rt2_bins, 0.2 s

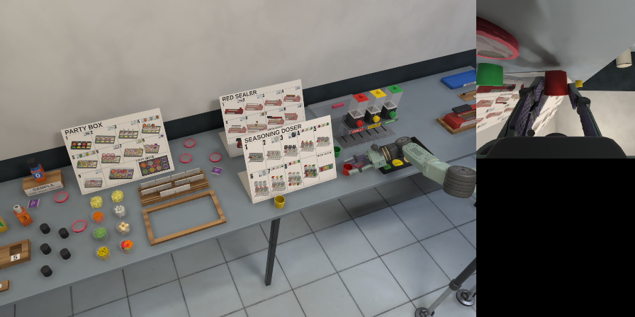R 634 491 832, 24 86 -46, -96 27 0, 43. Base. Camera -262 1400 2107, 64 -25 -72, -36 -93 0

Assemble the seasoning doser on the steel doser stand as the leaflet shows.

0 128 128 142 128 128 128 169 128 128 128
